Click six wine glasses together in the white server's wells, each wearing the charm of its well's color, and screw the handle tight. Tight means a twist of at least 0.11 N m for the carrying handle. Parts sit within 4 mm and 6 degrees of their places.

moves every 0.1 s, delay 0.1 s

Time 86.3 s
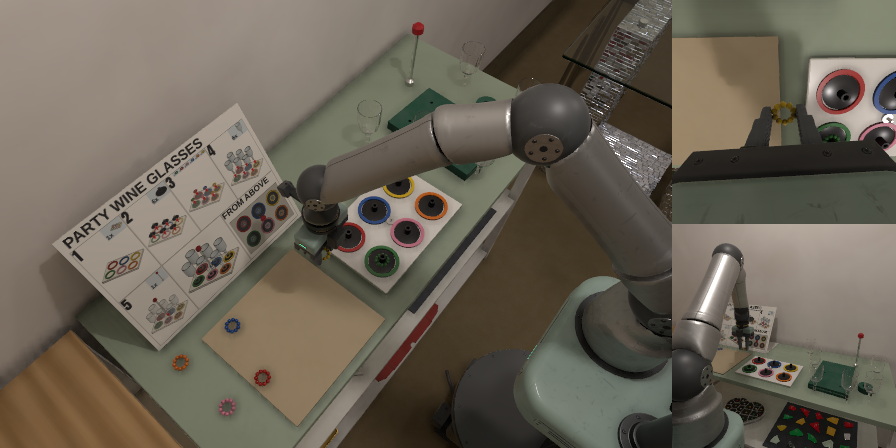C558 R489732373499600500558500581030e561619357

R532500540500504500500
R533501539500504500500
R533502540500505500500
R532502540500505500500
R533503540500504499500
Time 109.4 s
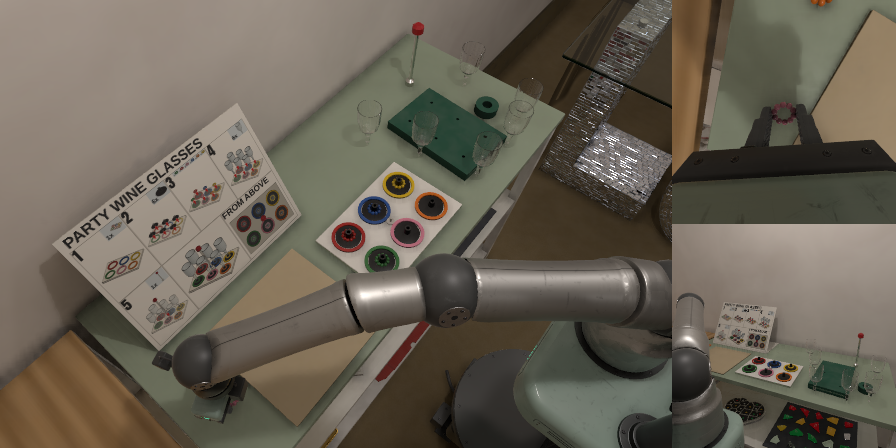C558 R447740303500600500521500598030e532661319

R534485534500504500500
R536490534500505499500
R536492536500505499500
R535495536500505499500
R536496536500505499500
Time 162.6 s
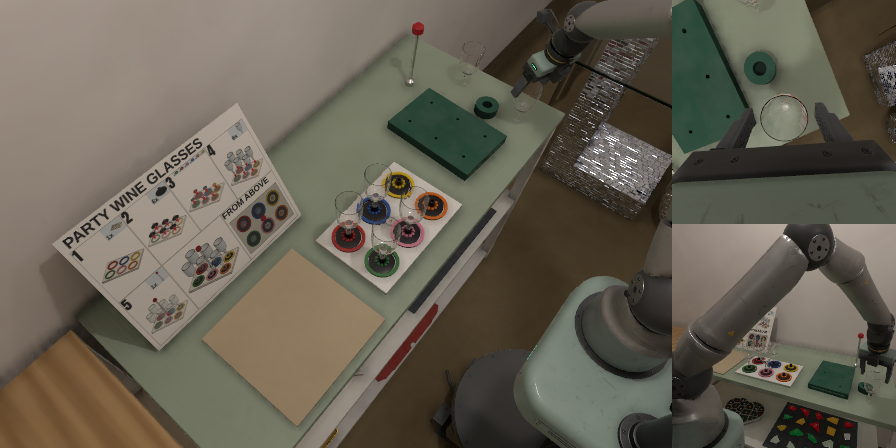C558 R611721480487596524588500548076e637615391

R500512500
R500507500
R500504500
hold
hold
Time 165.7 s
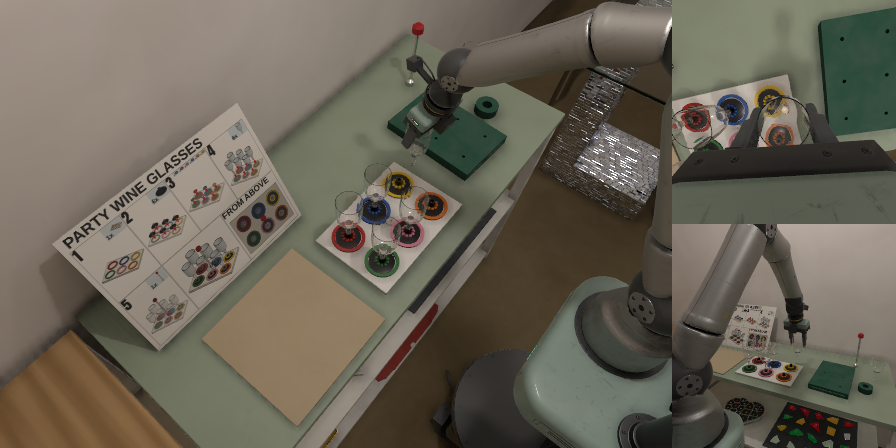C558 R535710430481596521573500568053e605602372

R485502491
R495501497
hold
hold
R500506500
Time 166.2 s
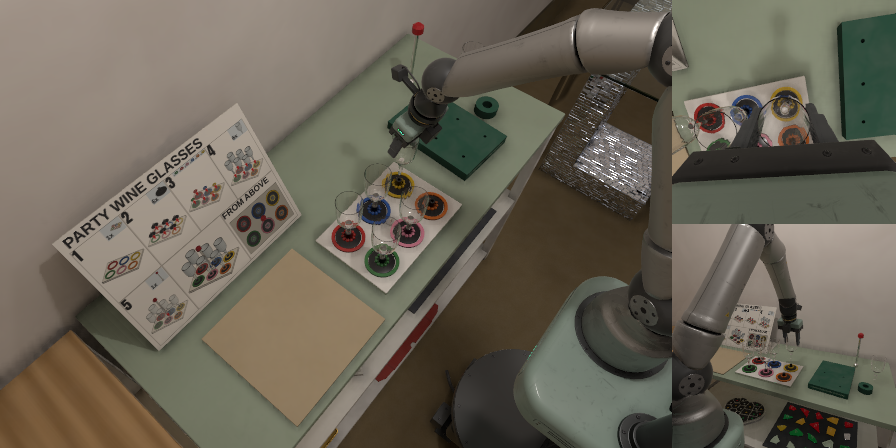C558 R530711426481596520573500569053e601603371

R501512500
R501512500
R501509500
R501507500
R500507500
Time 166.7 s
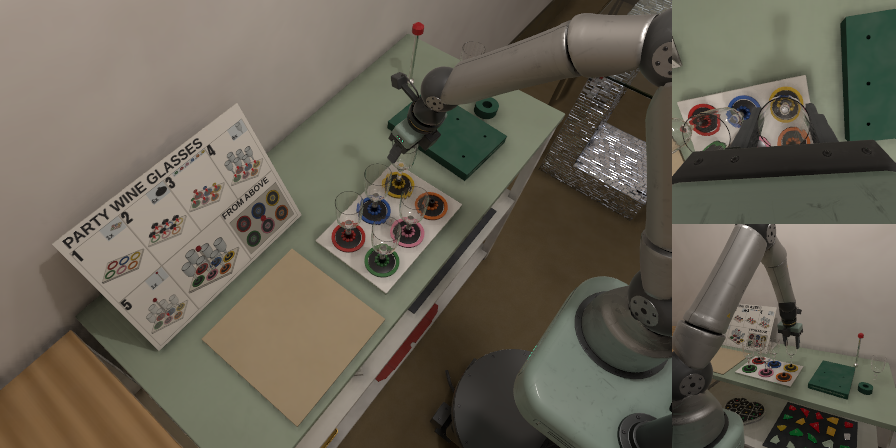C558 R530716426480596520573500569053e600604373

R500507500
R500507500
R500507500
R500508500
R500511500
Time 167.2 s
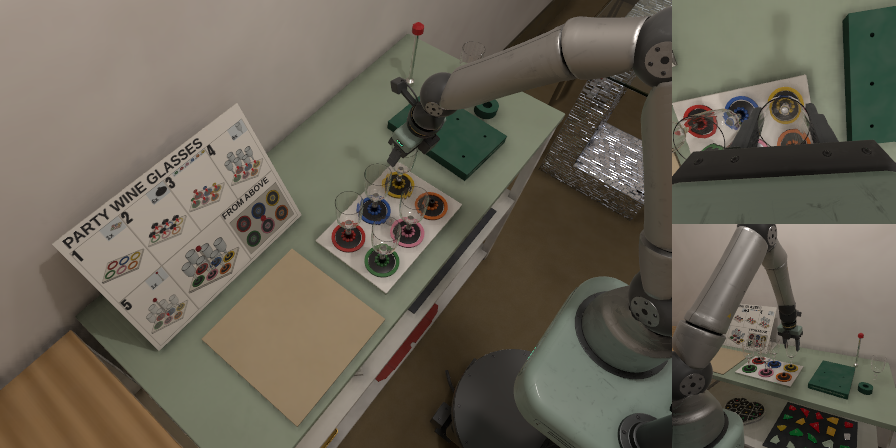C558 R530719427480596521573500569054e598605374

R501513500499500499500
R501513500
R501512500
R501507499
R502501499
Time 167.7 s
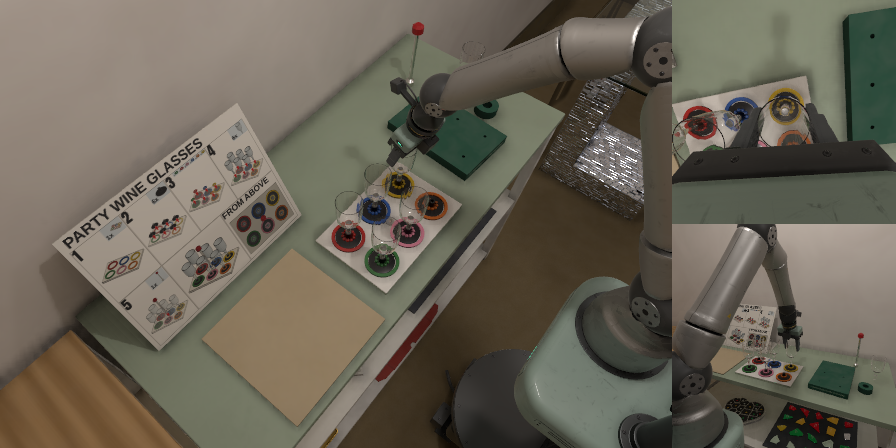C558 R530719427480596521573500569053e598605374

R501498499
R500495500
hold
R500498500
hold
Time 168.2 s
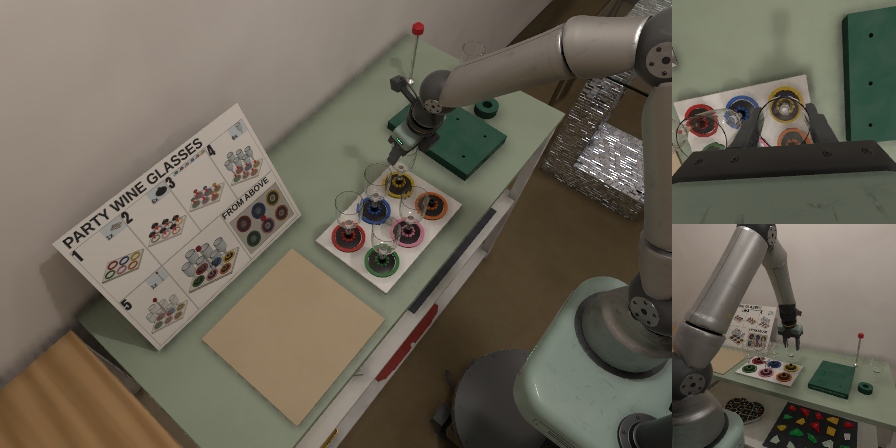C558 R530718427481596520573500569053e599605374

hold
R500503500
R500505500
R500504500
R500503500500500500518
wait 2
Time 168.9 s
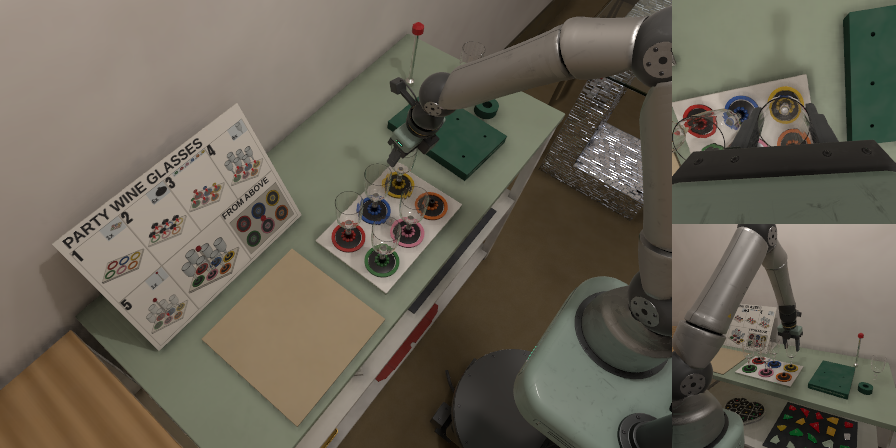C558 R530719426481596520573500569055e598605374

hold
hold
hold
R500485500
R501470501
R504460505
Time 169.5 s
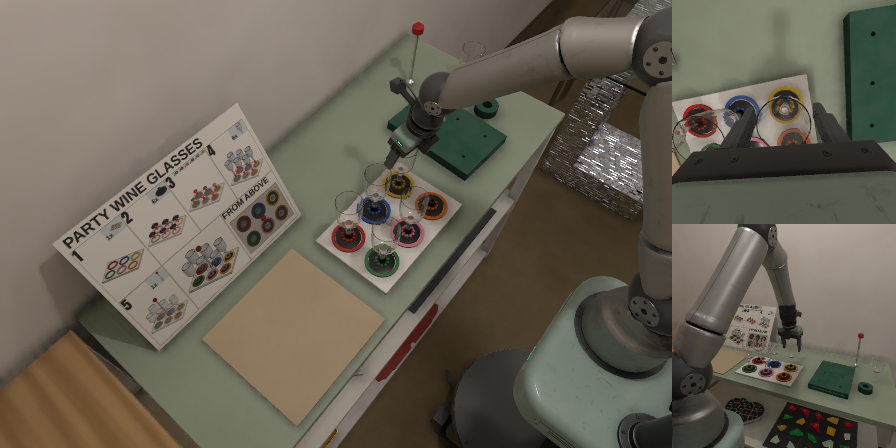C558 R530717427481596520573500569071e599605373

R507459512500501500504
R514468525500502500500
R522481537500502500500e515503512
R526493544499502500500
R527497545500502500500
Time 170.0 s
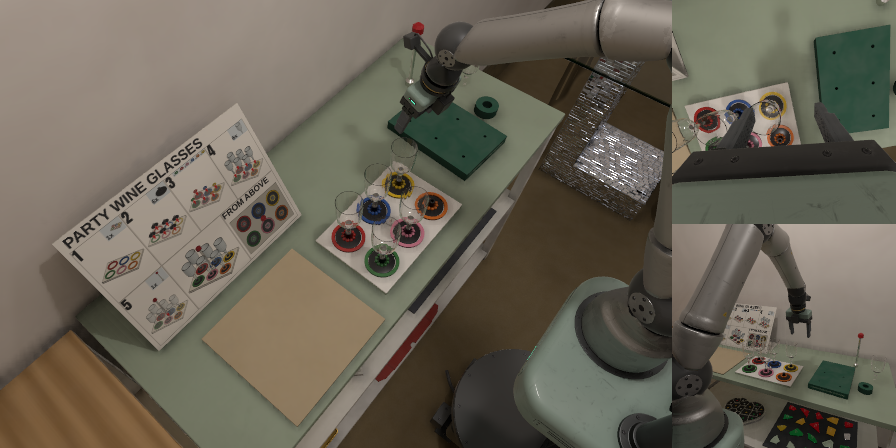C558 R536699437481596521574500567075e607601371

R526500545500502500500
R527502545500503500500
R527505546501503500500
R526505544501503500500
R527506544500503500500
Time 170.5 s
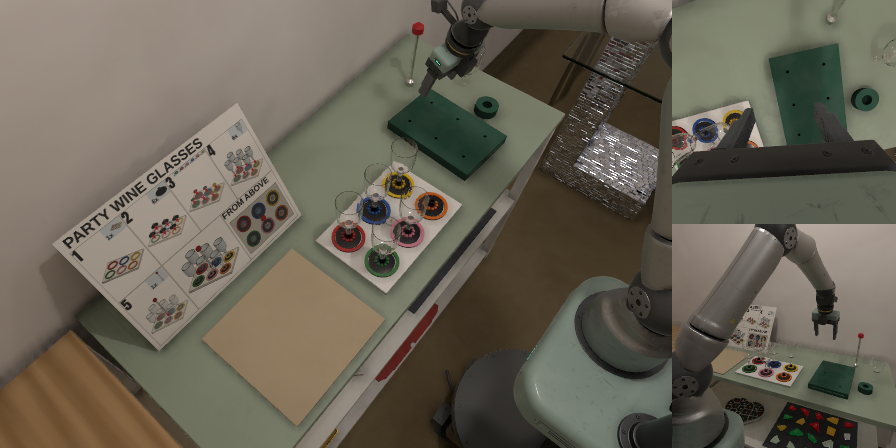C558 R551699463482596521577500564075e612608384

R527508545500503500500
R526509544
R526509544501502500500
R527510544501503500500
R526512544500503500500e507534527
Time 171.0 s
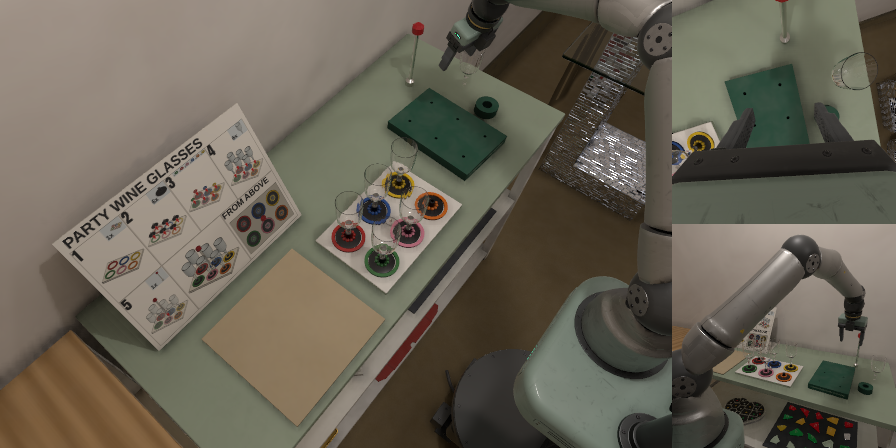C558 R566704488483596522580500560075e615621398

R526514543500503500500e506539528
R525515541
R519516534501501500500
R514516525501502500500
R507510513
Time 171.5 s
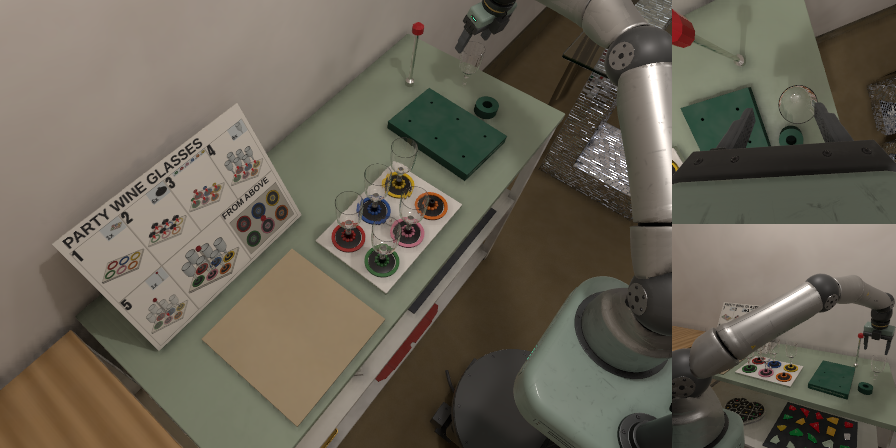C558 R579711511484596522582501557075e617643412

hold
hold
hold
R500500500
R500504500
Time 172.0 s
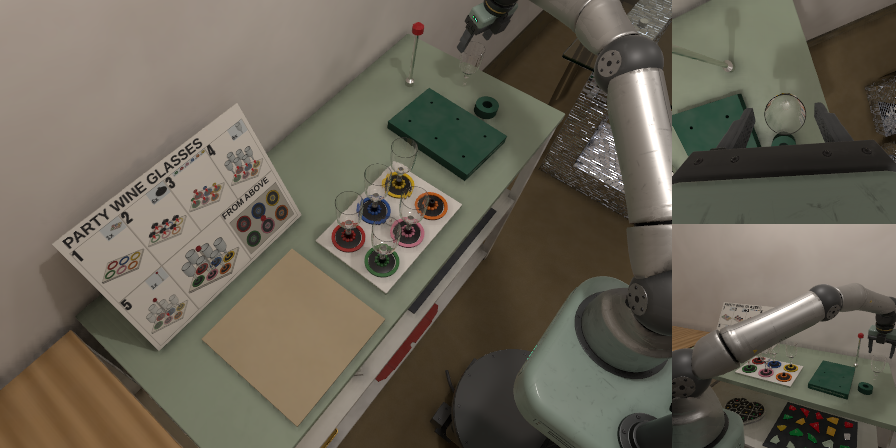C558 R581714514485596523583500555075e616647414

R501512500
R501518500
R500519500
R500516500
R500513500
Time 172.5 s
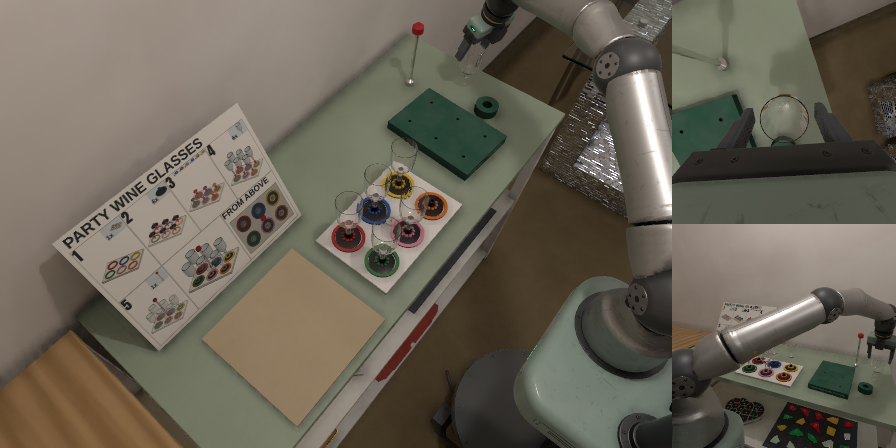C558 R581722514485596523583500555075e617649415

R500509499
R500506500
hold
R500501500
R500500500500500500462
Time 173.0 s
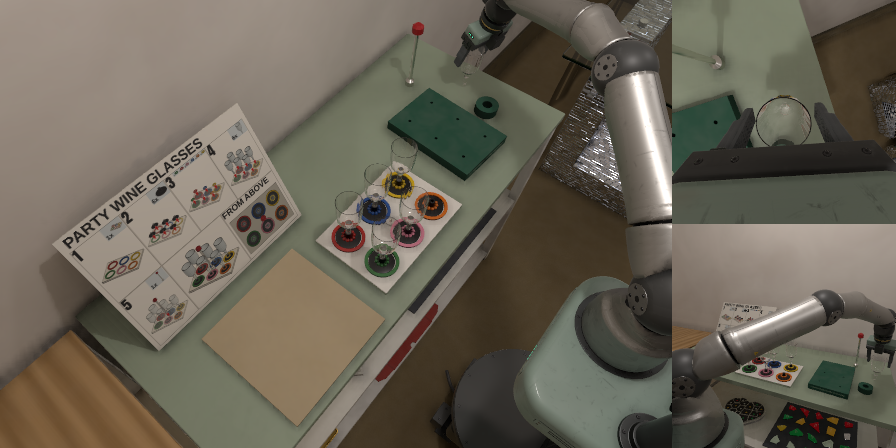C558 R581725514485596523583500555075e617651416

hold
hold
hold
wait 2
R500489500
R499478498
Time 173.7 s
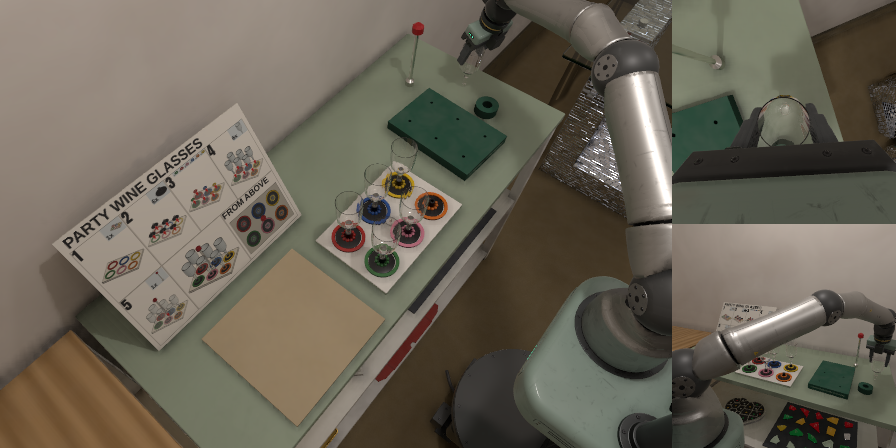C558 R581725514485596523583500555053e617651416

R496469487500499500500
R492468475
R488474464500499500500
R485485455500498500500
R484491451499498500500
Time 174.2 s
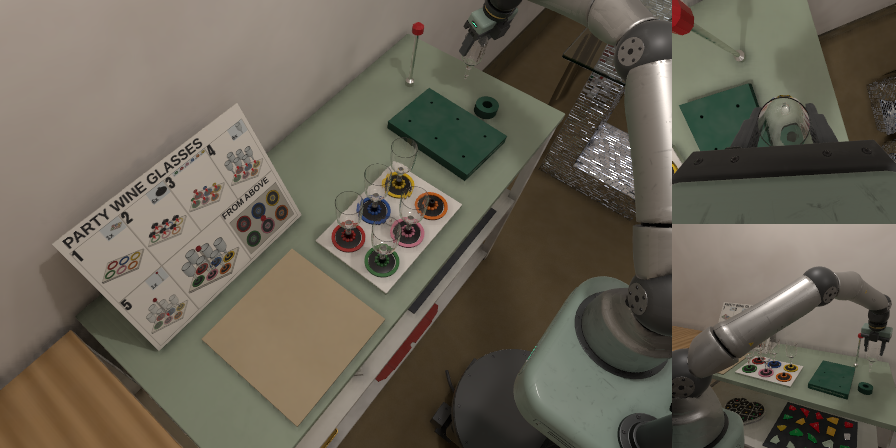C558 R578711504484596523582500557053e618634408

R483493450499498500500
R483496450499498500500e502469472
R483498450499497500500
R484499451
R483500450500498500500
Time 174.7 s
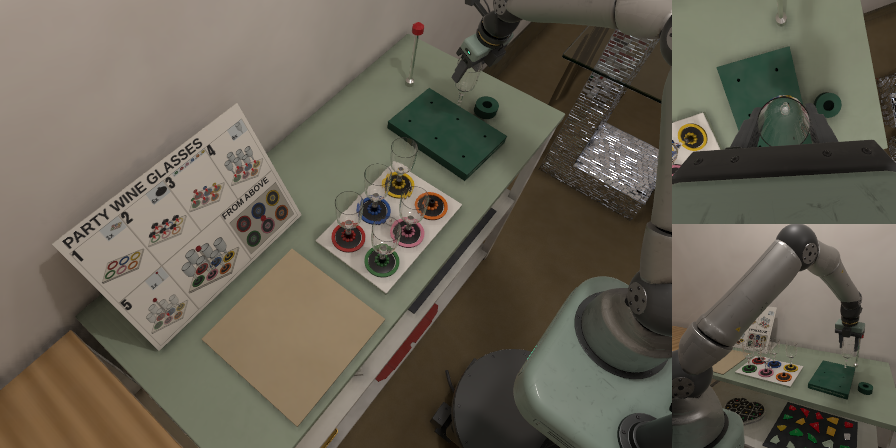C558 R569708476483596522580500560053e619614391

R483500450500497500500
R484501451
R483502451499498500500
R483502451499498500500
R483503451499498500500
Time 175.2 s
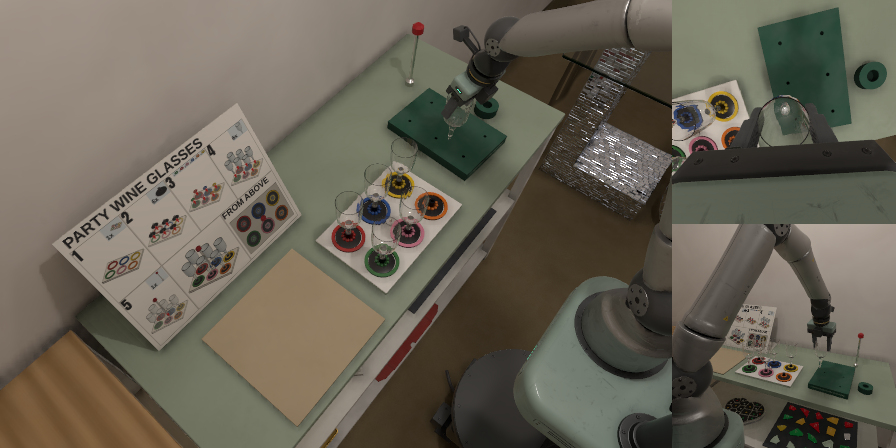C558 R560708448482596522578500563053e616602375

R483504450500498500500
R483504450500498500500
R484504452499498500500
R486504460
R490504469500499500500
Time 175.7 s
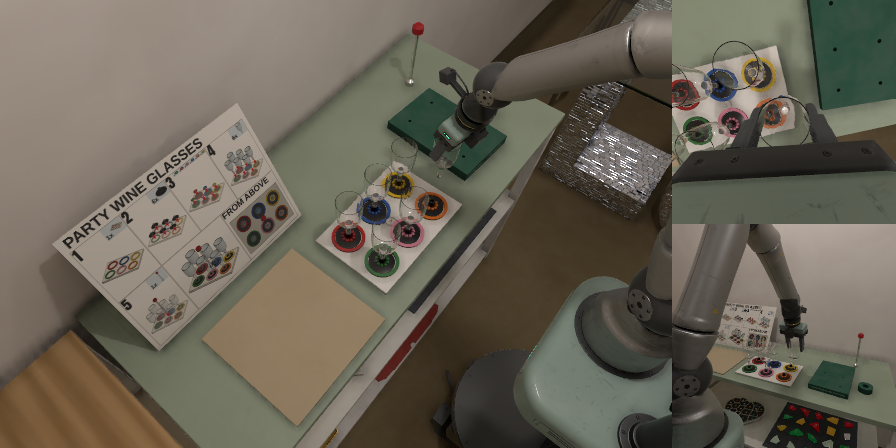C558 R551710420481596521575500566053e612595360

R495502483
R498501495
hold
R500500500
R501501500
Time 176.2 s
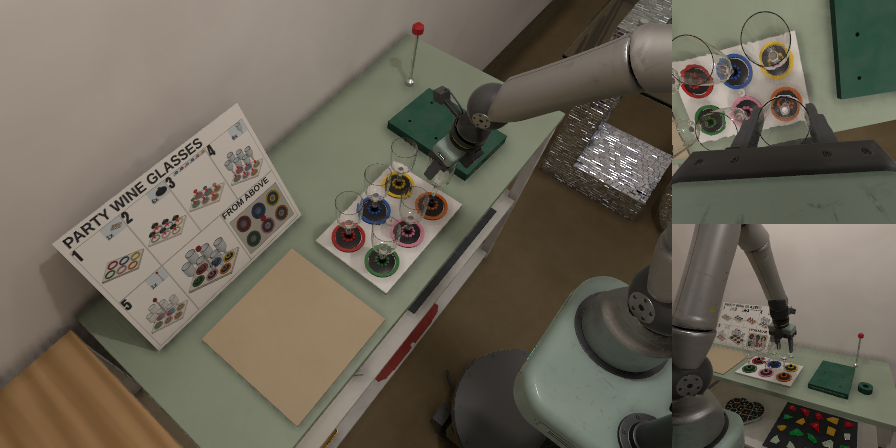C558 R548711412481596521575500567053e610594356

R500506500
R500511500
R500511500
R500509500
R500508500
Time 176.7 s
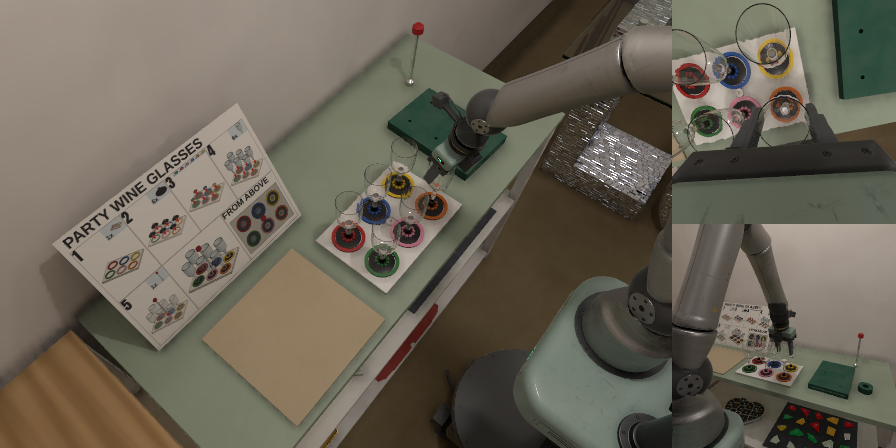C558 R548715412481596521575500567053e609595358

R501507500
R501507500
R500507500e499503507
R499507500
R500507500
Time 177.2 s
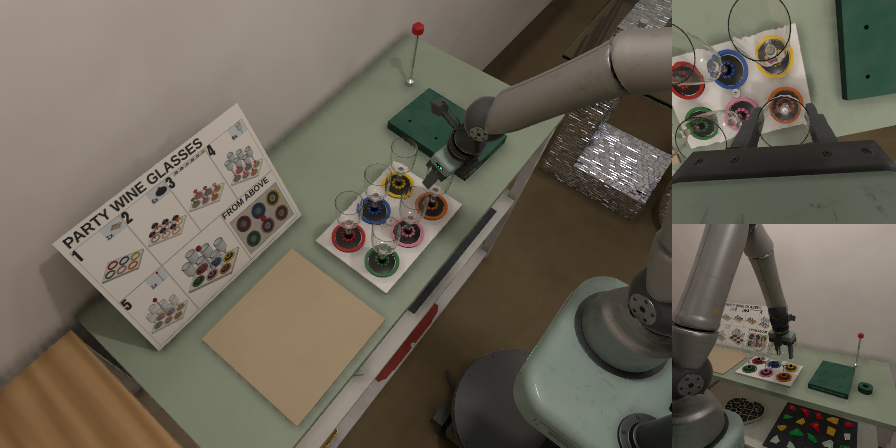C558 R548719412481596521575500567053e608596361

R500509500
R501511500
R501511500499500499500
R501510499
R501506499
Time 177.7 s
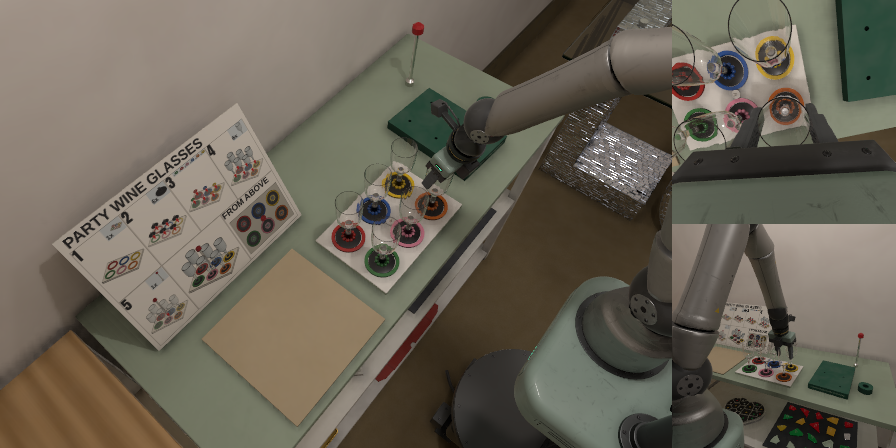C558 R548719412481596522575500567053e607597362

R501501499
R500497499
R500495500
hold
R500498500
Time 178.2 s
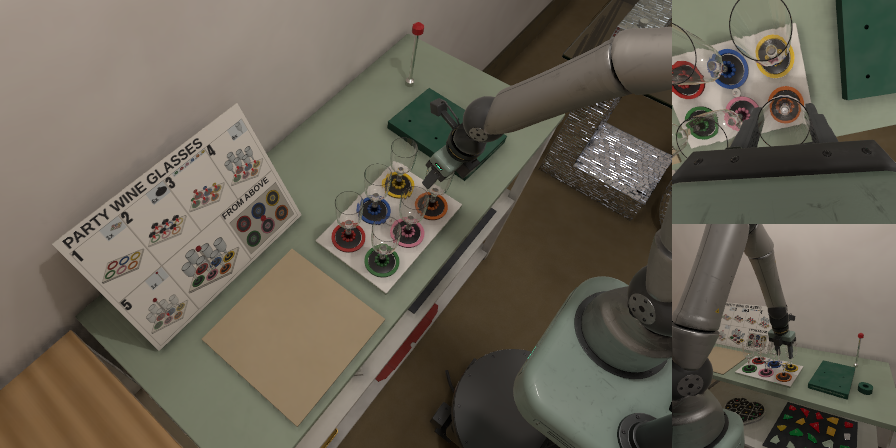C558 R548718411482596521575500567053e608596361

hold
hold
hold
R500502500
R500504500
R500504500
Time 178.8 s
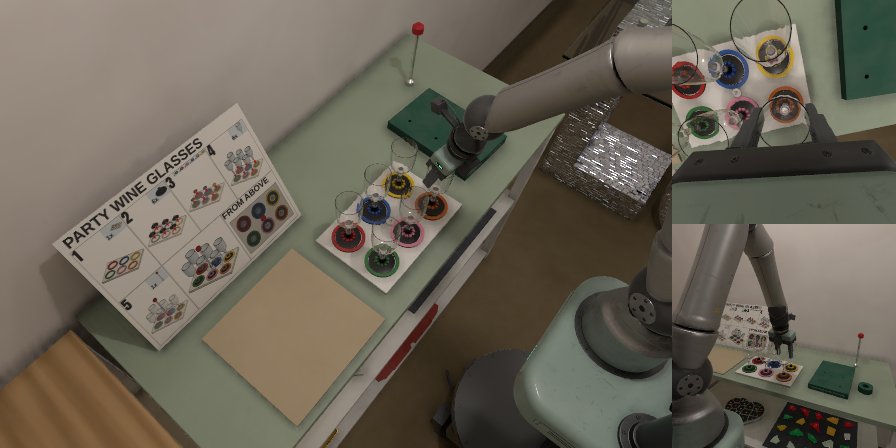C558 R548718411482596521575500567053e608596361

R500502500500500500519
R500501501
hold
hold
hold
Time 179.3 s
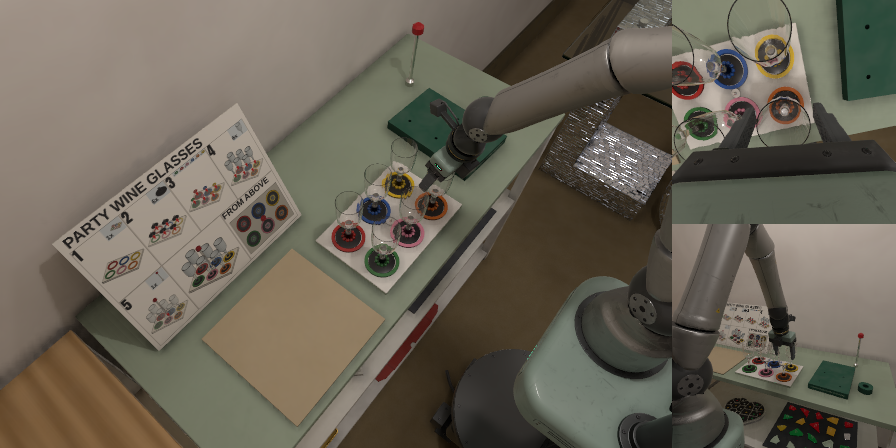C558 R548719412482596521575500567072e607597362

hold
R500486500
R500470501
R500460508501500501500
R499459520501500501476
R498466533501501501500
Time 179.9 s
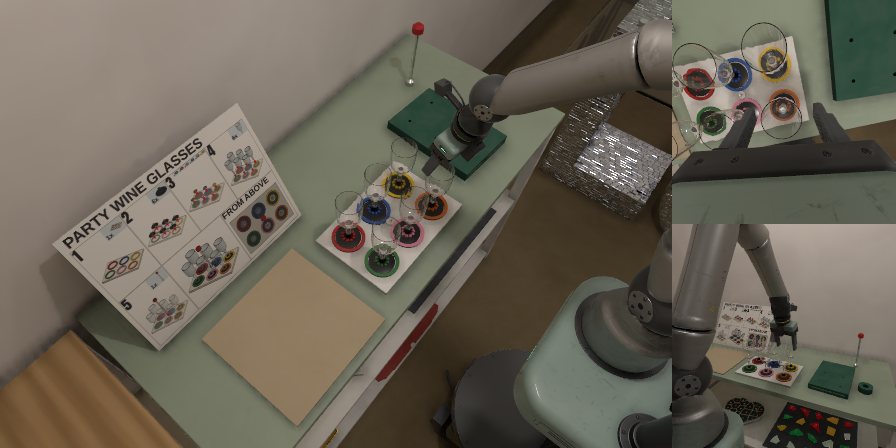C558 R548706414481596522575500567072e612594355

R498475544502501502500
R498483550502501502500
R498487552503501502500
R498491553503501502500
R498493553503501503500
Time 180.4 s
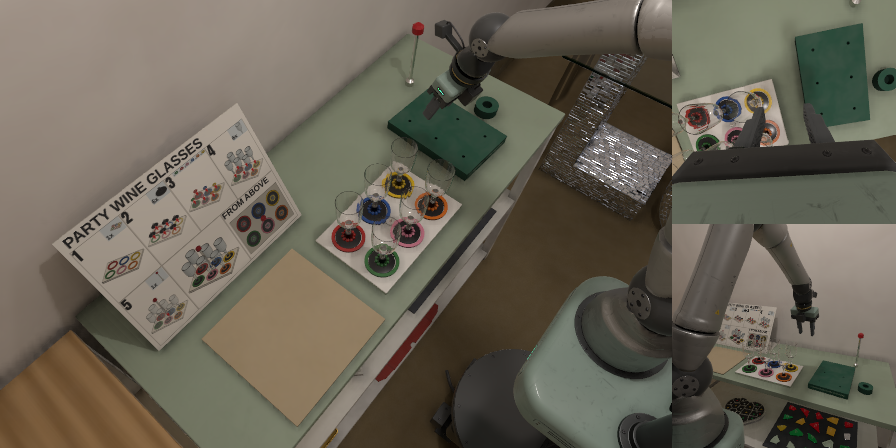C558 R546694440478594526576500565048e613597363

R498495554503501503500e501518534
R498496554503501502500
R498498553503501502500
R497499552504501502500
R498500554504501503500
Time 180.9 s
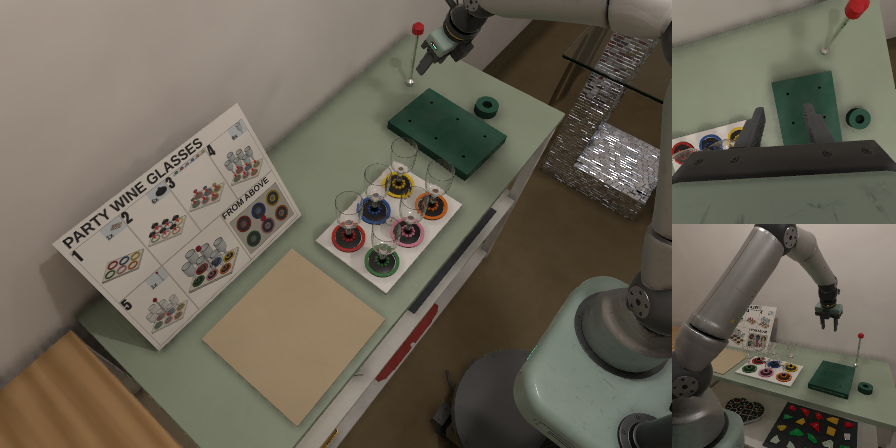C558 R545692470475592530577500564048e612607382

R497501553503501503500
R498503553503501502500
R497504553503501502500
R497506554503501502500
R497508551503501502500
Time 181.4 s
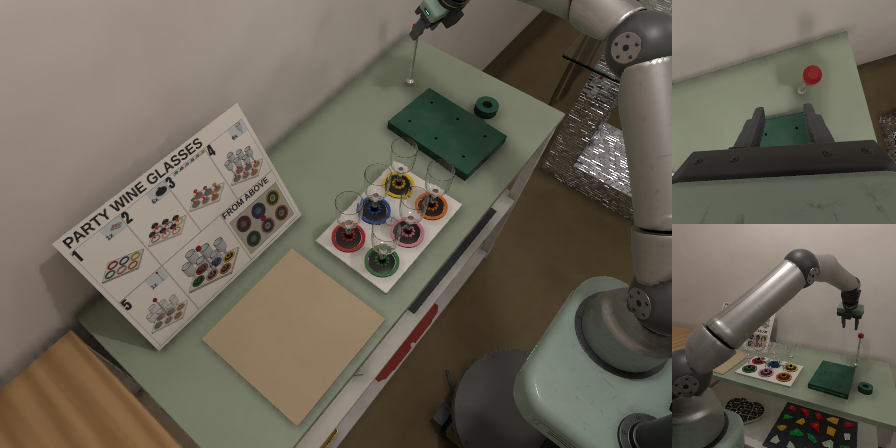C558 R544693500472589535578500562048e607626401

R497511542503501502500
R498512530
R499507516
R499502505
hold
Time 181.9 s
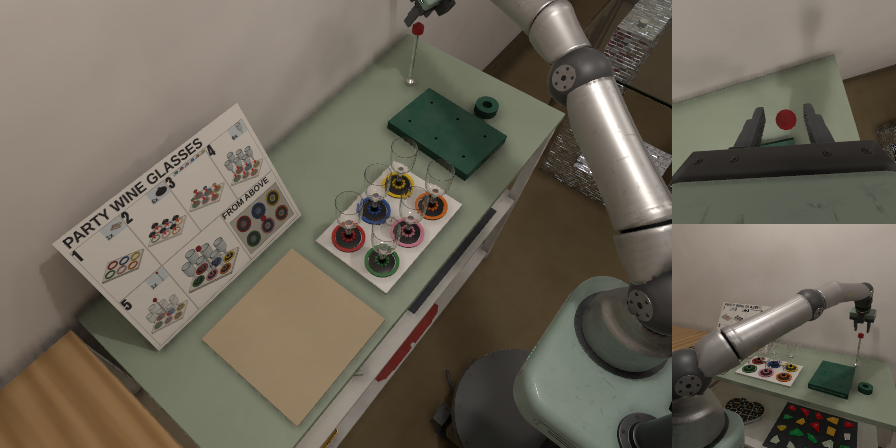C558 R543698517470588538579500562048e598652412

hold
R500508501
R501516500
R501519500
R500516500
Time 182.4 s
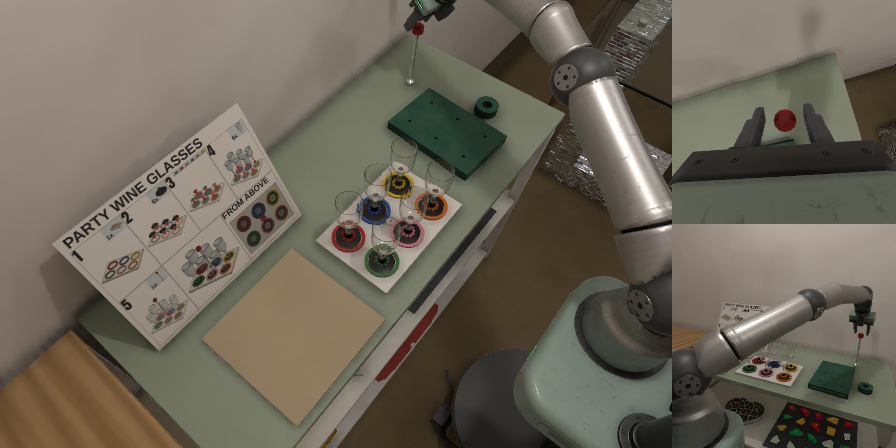C558 R543702517470588538579500562048e598652413

R499513500
R500510500
R500507500
R500504500
R500502500
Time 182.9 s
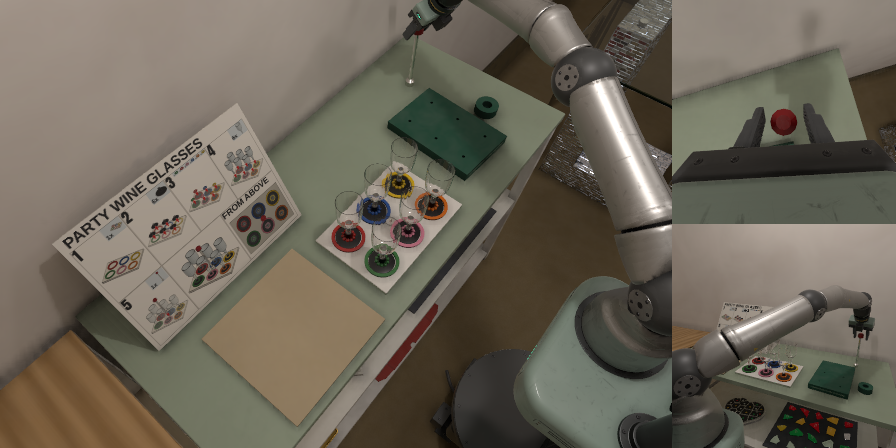C558 R543708517470588538579500562048e599652413

hold
R500500500500500500471
hold
hold
hold
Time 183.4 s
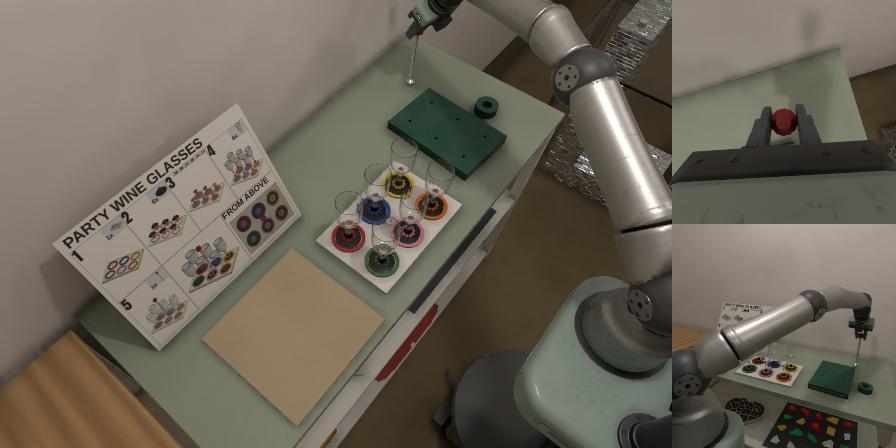C558 R543708517470588538579500562029e599652413

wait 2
R500490500
R500478499
R499465495
R498458489500499500500
R496458478500498500500
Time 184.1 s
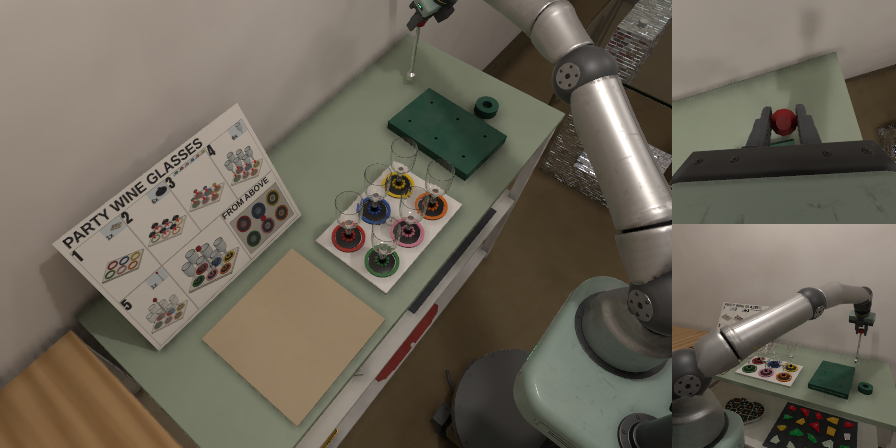C558 R543700516470588538579500562029e599650412

R494463467500497500500
R493469460500497500500e518450474
R492474457500497500500
R492479454499497500500
R491481452499497500500
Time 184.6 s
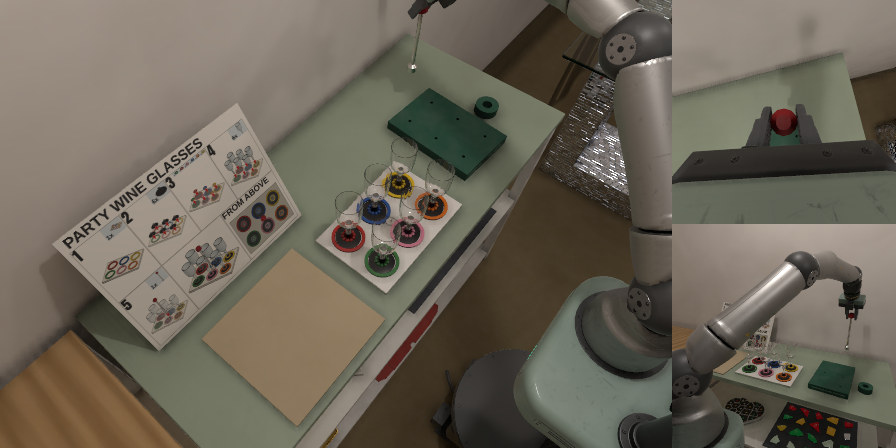C558 R540680498468587537576500565029e606625399

R491483452500496500500
R491485452500496500500
R491487452499496500500
R491489452499496500500
R491490451499497500500
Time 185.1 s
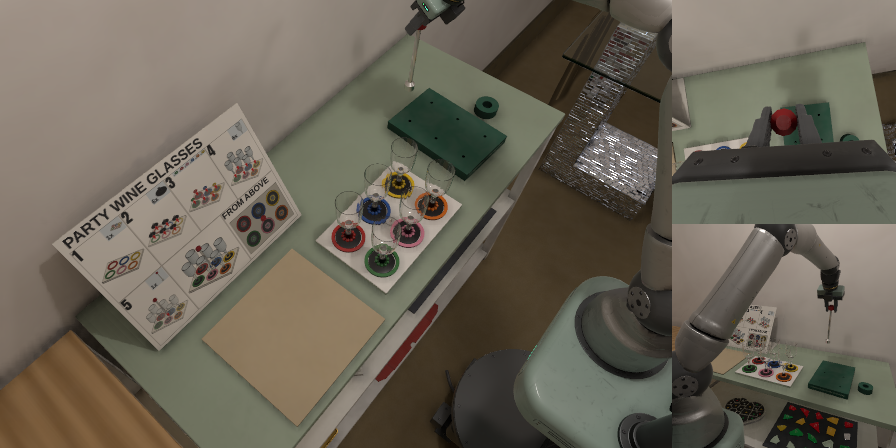C558 R535671471465587535571500571029e611606381

R491490450499497500500
R490491450500496499500
R490492451500496499500
R491494450499496500500
R491495450499497500500
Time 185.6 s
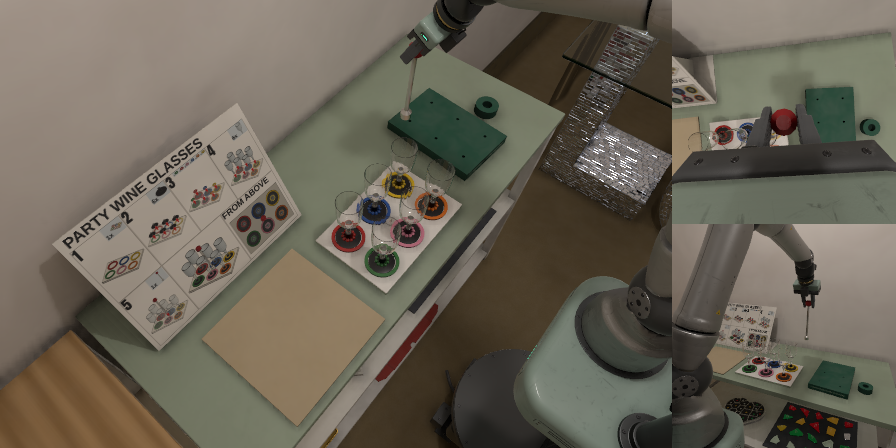C558 R530666443464587533566499575029e613595361

R491495450500497500500
R490496450500497500500
R491499450499497500500
R491501452500497500500
R492504460500497500500
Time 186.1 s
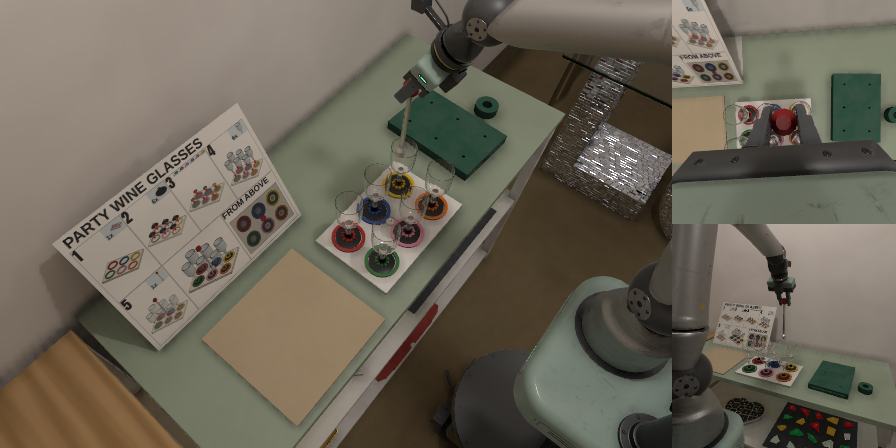C558 R525664415462587530562500579029e615590342

R494507471
R497506486
R499501495
hold
hold
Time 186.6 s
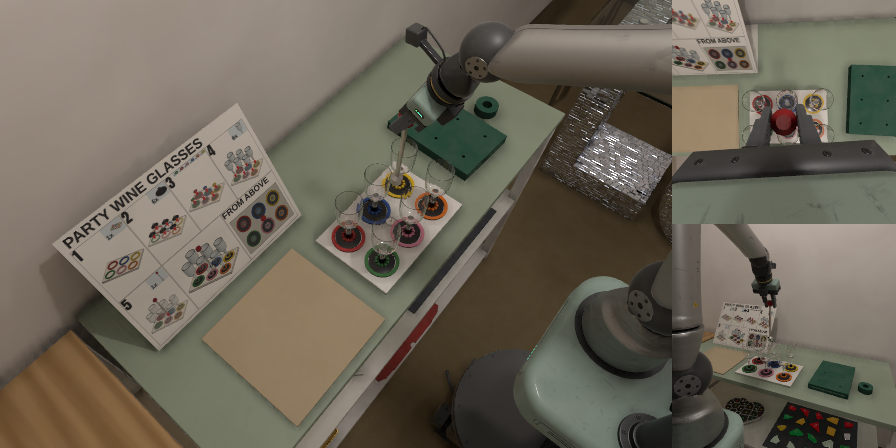C558 R522666401461587529560500580029e616589334

R501509500
R502519500
R501527500
R501533500
R500538500
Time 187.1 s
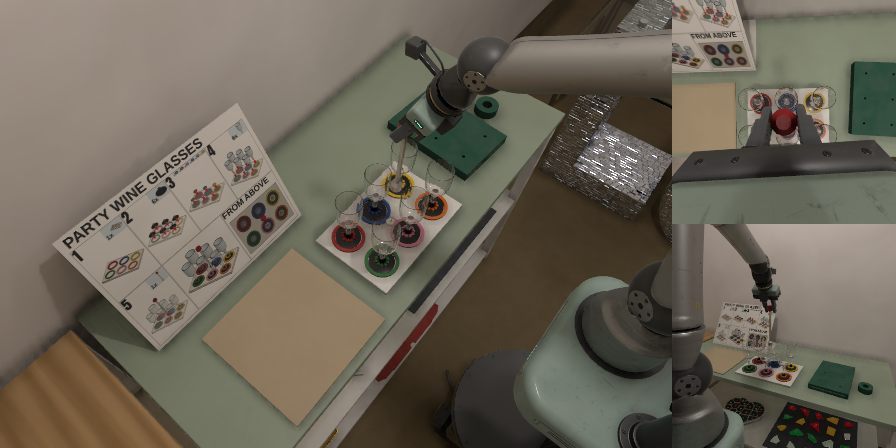C558 R523674401461587529559500580029e615589337

R500540500
R500538500e493506524
R500534499
R501526500
R500518499
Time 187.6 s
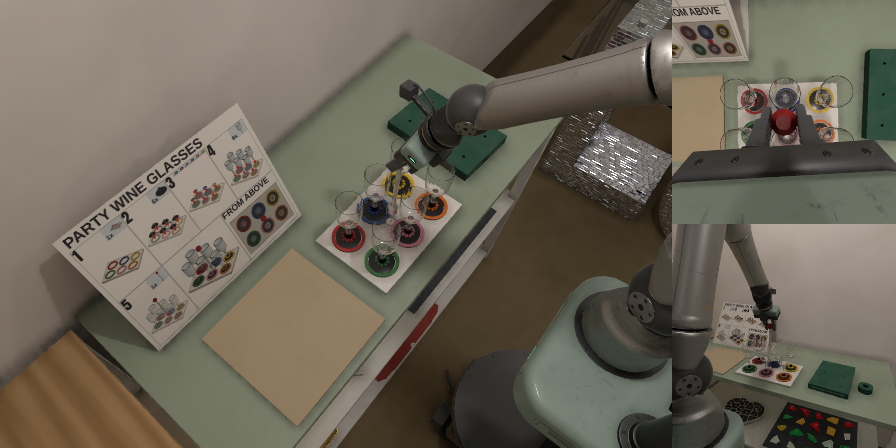C558 R523695402461587529560500580029e611592348

R500511500
R500507500
R501506500
R500506500
R500505500
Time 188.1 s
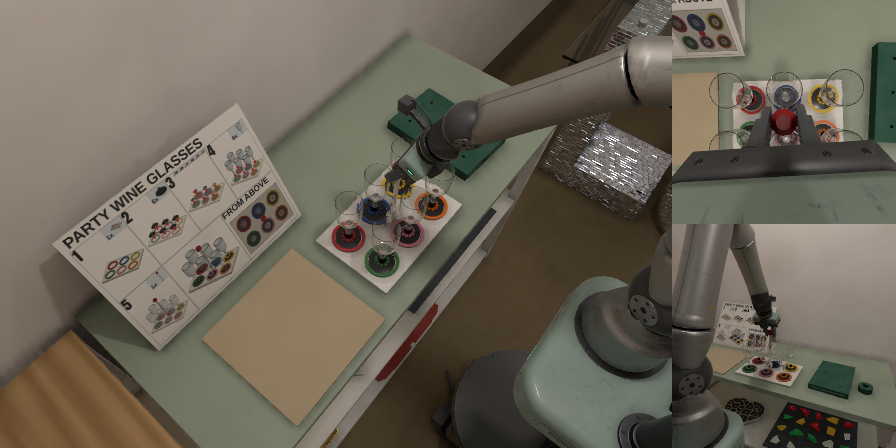C558 R523702401461587529559500580029e608593351

R500504500
hold
R500501500
hold
hold
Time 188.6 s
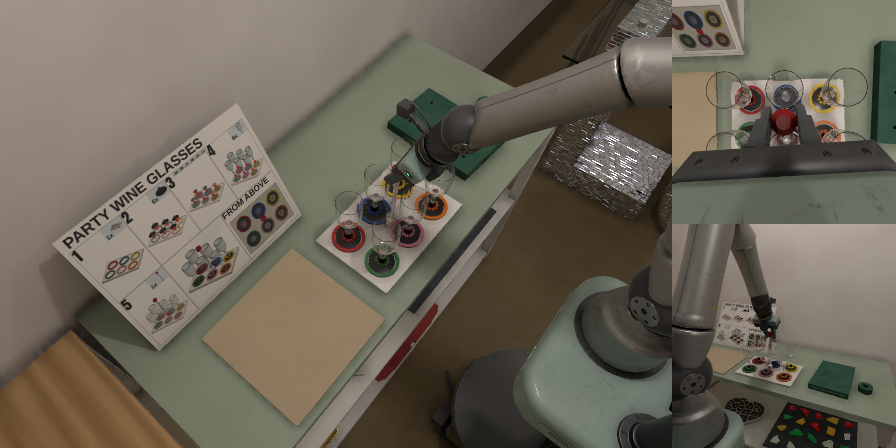C558 R523704401461587529559500580029e607594352

hold
R501499500500500500519
hold
hold
hold
R500500500500498499500
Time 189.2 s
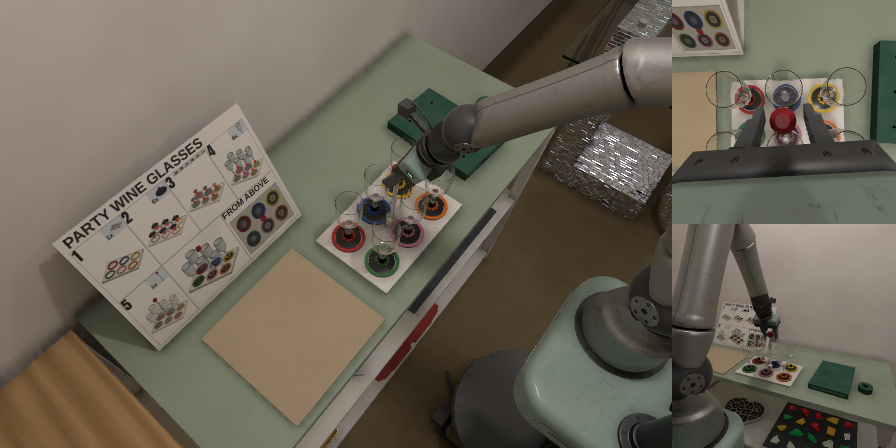C558 R523703401461587529559500580048e607593352

R500501499498489497500
R499502498496479494500
R500501498496472492500
R500500497497467490500
R501500497498463489500
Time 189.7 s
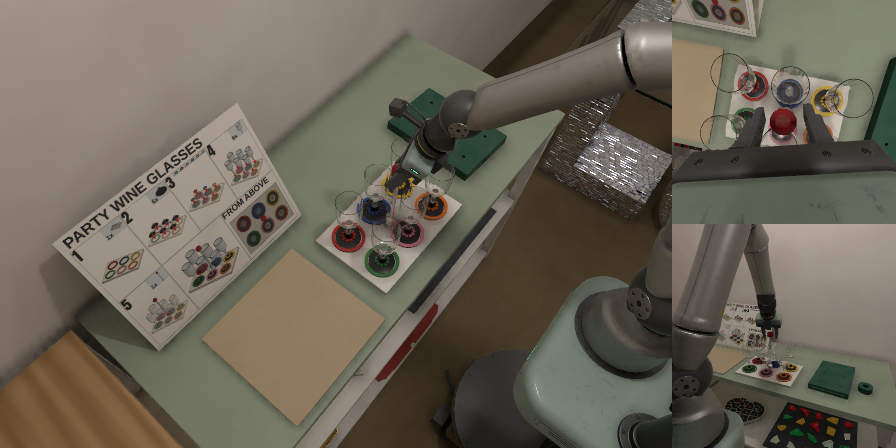C558 R523704400462592514534499594048e612596363

R502501498499459488500e505522542
R502501498501457487500
R502501499504456486500
R502501499507455487500
R502501501508456489500e487514515
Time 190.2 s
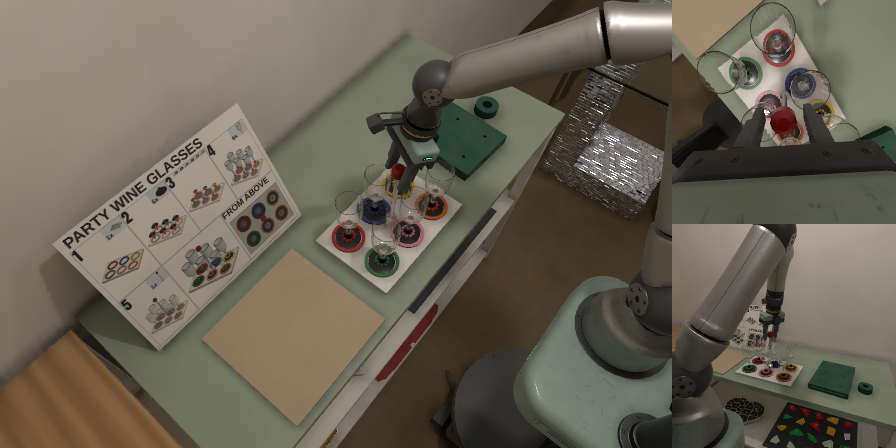C558 R524704399485599493457499590048e612607382

R502501501507457492500
R501500501505458495500
R500500500503461498500
R500501500501465500500
R500500500500470501500e506510512
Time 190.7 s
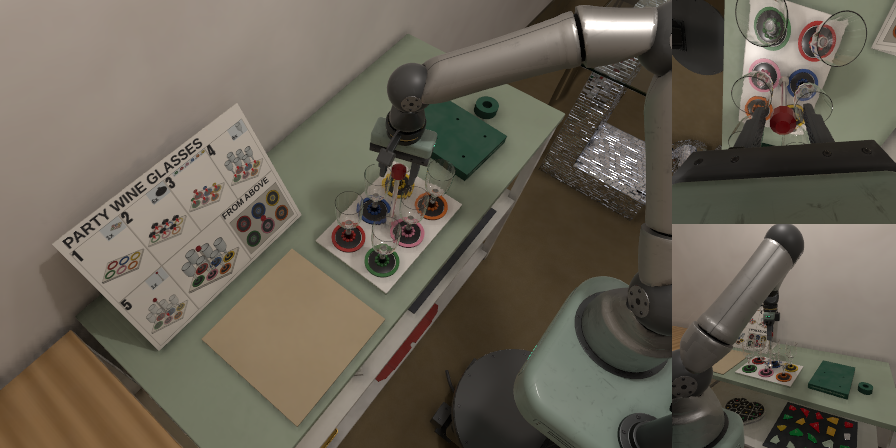C558 R525704400500600500404500530048e609613389

R499500500500476500500
R500500500500487500500
R499500500500496500500
hold
R500500500
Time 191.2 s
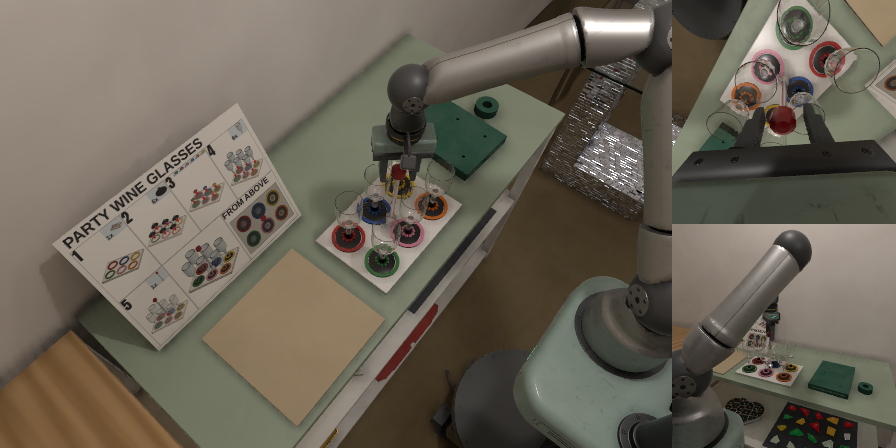C558 R525704400500600500400500493048e610617393

R500500499500500500477
R500500500
hold
hold
R499500500500504501500
